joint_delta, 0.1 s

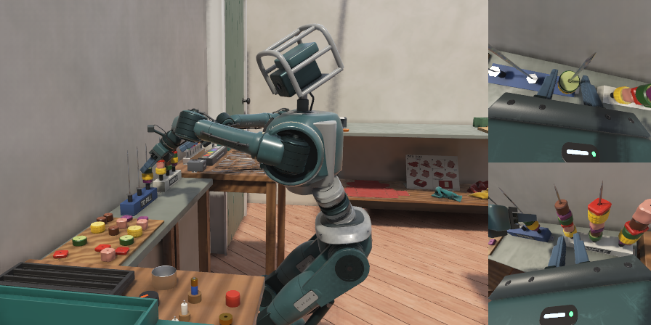R joints 102 80 -99 120 -111 35 28, 528 -281 950, 79 35 -50, 41 -91 -1, 16. L joints 104 -5 -105 68 -114 69 83, 611 -92 906, 69 0 -73, 0 -100 0, 45. Torso joints 259. Base. Camera -26 1418 1264, 17 -96 -21, -99 -17 0

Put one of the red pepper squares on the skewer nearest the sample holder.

L512512503549496518531500 B500500500
